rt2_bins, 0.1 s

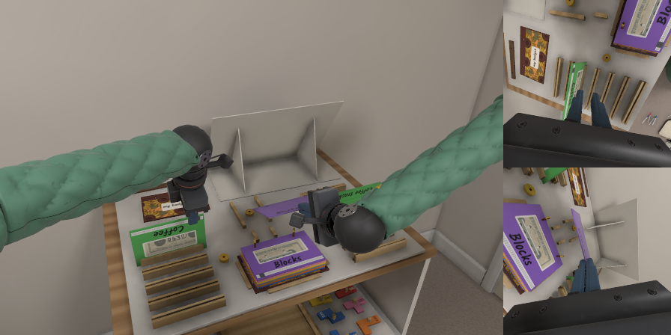R 745 -39 180, 90 0 -43, 43 0 90, 0. L 823 207 174, 28 0 -96, -96 -1 -28, 16. Base. Camera 151 321 702, 80 -31 -52, -37 -93 -1

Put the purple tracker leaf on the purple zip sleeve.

0 121 135 117 127 114 128 254 136 137 129 126 140 128 218 128 128 128
